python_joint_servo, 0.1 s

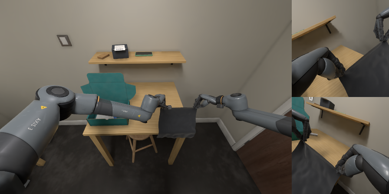R joints 48 80 -79 80 -11 25 112, 628 -329 925, 8 39 -92, 92 32 22, 0, tips 16 40 124, 24 49 124, 6 52 127, -13 48 121. L joints 80 32 -102 90 20 -40 112, 626 -114 925, 15 -29 -95, -95 22 -21, 0, tips 13 -41 124, 24 -49 125, 6 -51 125, -13 -47 121. Torso joints 691. Base. Head 0 42. Camera 134 0 1453, 74 0 -67, 0 -100 0
right.servo_j([0.834, 1.398, -1.387, 1.391, -0.186, 0.433, 1.960])
right.gripper.move(0.000)
right.move_thumb(0.016, 0.040, 0.124)
right.move_index(0.024, 0.049, 0.124)
right.move_middle(0.006, 0.052, 0.127)
right.move_ring(-0.013, 0.048, 0.121)
left.servo_j([1.404, 0.558, -1.780, 1.578, 0.342, -0.699, 1.950])
left.gripper.move(0.000)
left.move_thumb(0.013, -0.041, 0.124)
left.move_index(0.024, -0.049, 0.125)
left.move_middle(0.006, -0.051, 0.125)
left.move_ring(-0.013, -0.047, 0.121)
torso.move(0.691)
base.move(0.000, 0.000, 0.000)
head.move(0.000, 0.734)

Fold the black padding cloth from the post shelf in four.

right.servo_j([0.839, 1.353, -1.392, 1.334, -0.181, 0.442, 1.948])
right.move_thumb(0.021, 0.072, 0.109)
right.move_index(0.022, 0.032, 0.116)
right.move_middle(0.006, 0.039, 0.120)
left.servo_j([1.385, 0.538, -1.779, 1.521, 0.334, -0.667, 1.942])
left.move_thumb(0.021, -0.072, 0.110)
left.move_index(0.022, -0.031, 0.116)
left.move_middle(0.006, -0.042, 0.120)
left.move_ring(-0.013, -0.048, 0.121)
head.move(-0.002, 0.733)
